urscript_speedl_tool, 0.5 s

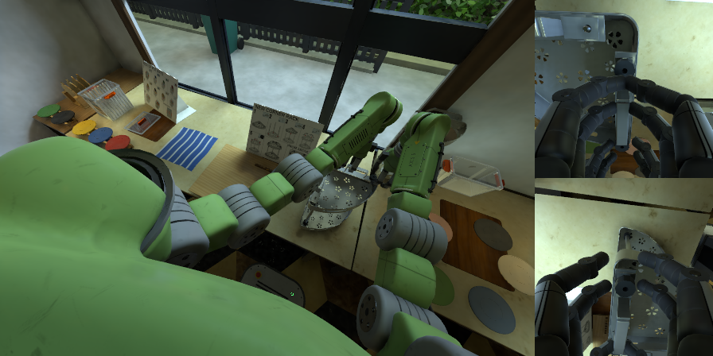R 432 591 368, 0 100 -1, -31 -1 -95, 30, tips 18 -23 147, 18 23 147, -18 23 146, -18 -23 147. L 314 571 420, 0 100 0, 43 0 90, 0, tips 18 6 141, 18 -4 140, -18 -13 146, -18 12 146. Base. Camera 909, 0 85 53, 100 0 0

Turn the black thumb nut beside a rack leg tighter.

speedl(in_tool([-0.001, -0.004, 0.000, 0.00, -0.01, -0.20]), a=5) # right
rq_move(254) # right
set_thumb([0.000, 0.052, -0.022]) # right
set_index([0.000, -0.071, -0.036]) # right
set_middle([0.000, -0.070, -0.034]) # right
set_ring([0.000, 0.071, -0.037]) # right
speedl(in_tool([0.000, 0.000, 0.000, 0.00, 0.00, 0.00]), a=5) # left
rq_move(228) # left
set_thumb([0.000, 0.048, 0.026]) # left
set_index([0.000, -0.066, 0.039]) # left
set_middle([0.000, -0.066, 0.045]) # left
set_ring([0.000, 0.064, 0.045]) # left
set_base([0.000, 0.000, 0.000])
